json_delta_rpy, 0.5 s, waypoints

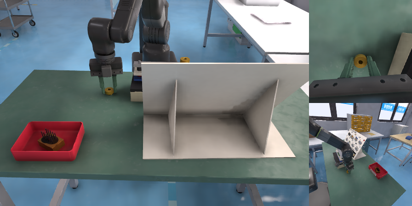R 450 -217 19, 0 0 -100, -10 99 0, 32. Base. Camera 1195 -120 485, -81 8 -58, 9 100 1

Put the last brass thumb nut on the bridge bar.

{"arm": {"position": {"x": 2.4, "y": 14.4, "z": 53.8}, "rotation": {"roll": 0.1, "pitch": 0.1, "yaw": 29.7}, "grip": 0.20}, "base": {"forward": 0.0, "left": -0.1, "turn_left": 0.0}}
